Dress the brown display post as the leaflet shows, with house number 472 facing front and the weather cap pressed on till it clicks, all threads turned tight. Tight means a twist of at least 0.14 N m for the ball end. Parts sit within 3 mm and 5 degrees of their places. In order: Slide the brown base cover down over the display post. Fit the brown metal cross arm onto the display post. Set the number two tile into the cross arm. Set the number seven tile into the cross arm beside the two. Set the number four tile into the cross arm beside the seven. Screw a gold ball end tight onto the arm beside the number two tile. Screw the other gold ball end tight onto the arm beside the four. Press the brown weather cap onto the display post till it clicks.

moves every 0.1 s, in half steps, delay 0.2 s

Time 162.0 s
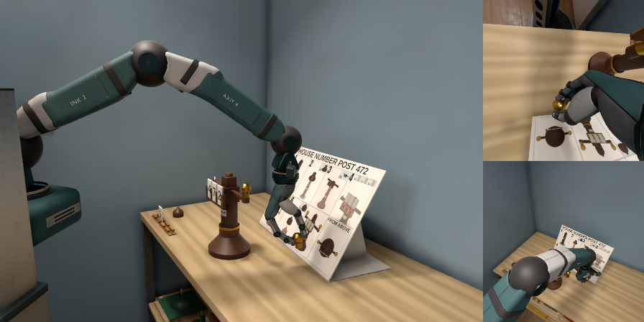C511 R534583459557580480425561527017t515529624i524561626m506562625e449483453

R452388548500480500500
R438400559500476500500
R427414569500474500500
R420428574499472502500
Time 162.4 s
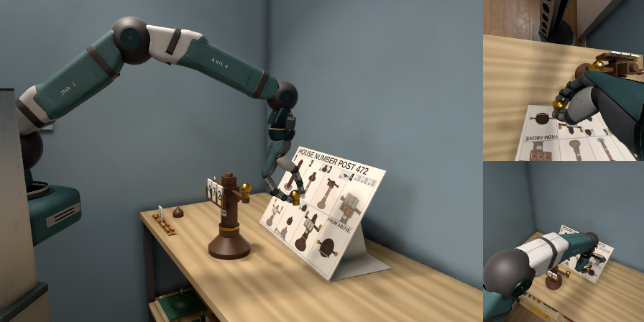C511 R530557465560579487423561518017t514529624i524561626m506562626e439470454

R412448582499468502500
R407466586499466502500
R405486590500464500500
R405500592500464500500
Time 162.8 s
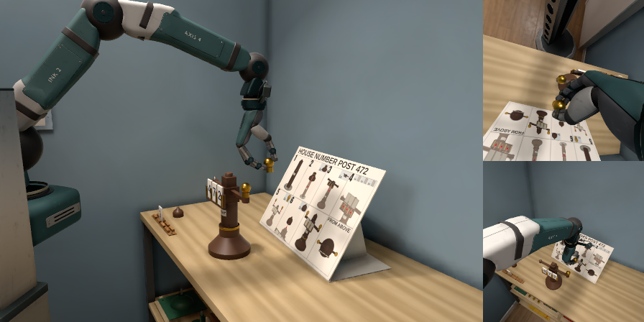C511 R514542481561579500421561501017t514529624i524561626m506562626e424457457

R403512591499464502500
R405520590499462502500
R412534586499464502500
R421548580500468500500
